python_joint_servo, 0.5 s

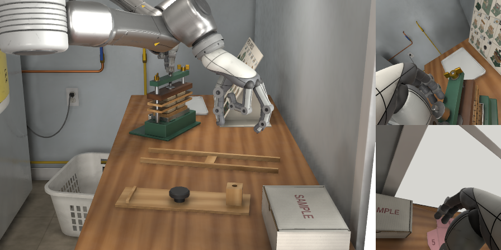R joints 91 69 -87 111 63 -81 97, 702 -296 302, 0 0 -100, 86 -51 0, 66, tips 12 10 134, 26 92 136, 7 92 135, -11 44 71. L joints 96 88 -112 114 75 -92 142, 549 560 230, 0 0 -100, 15 -99 0, 39, tips 14 -23 134, 26 -78 135, 7 -78 135, -11 -43 71. Torso joints 733. Base. Camera 584 -1365 639, 1 95 -31, 100 -1 0
right.servo_j([1.580, 1.199, -1.511, 1.942, 1.092, -1.409, 1.690])
right.gripper.move(0.066)
right.move_thumb(0.012, 0.010, 0.134)
right.move_index(0.026, 0.092, 0.136)
right.move_middle(0.007, 0.092, 0.135)
right.move_ring(-0.011, 0.044, 0.071)
left.servo_j([1.680, 1.542, -1.946, 1.984, 1.303, -1.608, 2.475])
left.gripper.move(0.039)
left.move_thumb(0.014, -0.023, 0.134)
left.move_index(0.026, -0.078, 0.135)
left.move_middle(0.007, -0.078, 0.135)
left.move_ring(-0.011, -0.043, 0.071)
torso.move(0.733)
base.move(0.000, 0.000, 0.000)

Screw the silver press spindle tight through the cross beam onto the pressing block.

right.servo_j([1.580, 1.198, -1.512, 1.941, 1.092, -1.408, 1.690])
left.servo_j([1.681, 1.541, -1.946, 1.985, 1.305, -1.610, 2.474])
left.gripper.move(0.029)
left.move_thumb(0.015, -0.028, 0.134)
left.move_index(0.026, -0.071, 0.135)
left.move_middle(0.007, -0.071, 0.135)
left.move_ring(-0.011, -0.044, 0.071)
